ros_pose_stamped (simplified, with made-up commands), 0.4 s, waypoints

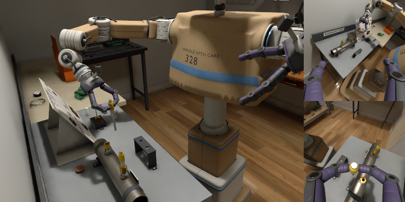R 447 -149 273, -17 70 -69, 98 22 -2, 12, tips 0 -16 129, 0 13 130. L 348 271 455, 21 -80 -56, -81 -46 36, 126, tips 0 75 146, 0 -74 147. Base. Camera 858 495 660, -61 -65 -44, -71 70 -6
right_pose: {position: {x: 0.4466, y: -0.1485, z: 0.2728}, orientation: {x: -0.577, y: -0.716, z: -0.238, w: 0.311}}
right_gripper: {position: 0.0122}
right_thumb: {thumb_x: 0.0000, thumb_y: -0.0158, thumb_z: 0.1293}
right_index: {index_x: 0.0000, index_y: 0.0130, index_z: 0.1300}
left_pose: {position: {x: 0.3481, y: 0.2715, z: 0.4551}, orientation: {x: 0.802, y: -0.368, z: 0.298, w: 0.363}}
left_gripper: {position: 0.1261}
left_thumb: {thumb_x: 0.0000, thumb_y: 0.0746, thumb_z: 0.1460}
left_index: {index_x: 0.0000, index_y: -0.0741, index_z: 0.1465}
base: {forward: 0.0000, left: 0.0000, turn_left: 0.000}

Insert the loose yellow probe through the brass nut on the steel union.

right_pose: {position: {x: 0.4885, y: -0.1517, z: 0.2599}, orientation: {x: -0.527, y: -0.753, z: -0.224, w: 0.323}}
right_gripper: {position: 0.0000}
right_thumb: {thumb_x: 0.0000, thumb_y: -0.0095, thumb_z: 0.1259}
right_index: {index_x: 0.0000, index_y: 0.0041, index_z: 0.1251}
left_pose: {position: {x: 0.3480, y: 0.2732, z: 0.4547}, orientation: {x: 0.802, y: -0.369, z: 0.299, w: 0.364}}
base: {forward: 0.0001, left: 0.0001, turn_left: 0.000}
